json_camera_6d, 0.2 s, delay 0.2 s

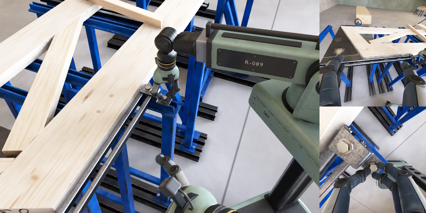R 20 -33 1021, -1 68 74, 91 -30 29, 6, tips 0 -13 145, 12 17 147, -12 5 143. L -39 142 463, -71 -7 71, 58 -63 52, 126, tips 0 75 145, 12 -74 147, -12 -74 147. Camera 782, 1 -68 -73
{"right": {"position": [0.020, -0.033, 1.021], "rotation": [-0.417, -0.673, 0.611, 0.909, -0.301, 0.289], "gripper": 0.006, "thumb": [0.000, -0.013, 0.145], "index": [0.012, 0.017, 0.147], "middle": [-0.012, 0.005, 0.143]}, "left": {"position": [-0.039, 0.142, 0.463], "rotation": [-0.404, -0.775, -0.485, 0.583, -0.627, 0.517], "gripper": 0.126, "thumb": [0.000, 0.075, 0.145], "index": [0.012, -0.074, 0.147], "middle": [-0.012, -0.074, 0.147]}}

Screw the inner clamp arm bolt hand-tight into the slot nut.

{"right": {"position": [0.022, -0.034, 1.021], "rotation": [-0.719, -0.514, 0.467, 0.695, -0.523, 0.494], "gripper": 0.013, "thumb": [0.000, -0.016, 0.145], "index": [0.012, 0.021, 0.147], "middle": [-0.012, 0.009, 0.143]}, "left": {"position": [-0.039, 0.142, 0.463], "rotation": [-0.404, -0.775, -0.485, 0.583, -0.627, 0.517], "gripper": 0.126, "thumb": [0.000, 0.075, 0.145], "index": [0.012, -0.074, 0.147], "middle": [-0.012, -0.074, 0.147]}}
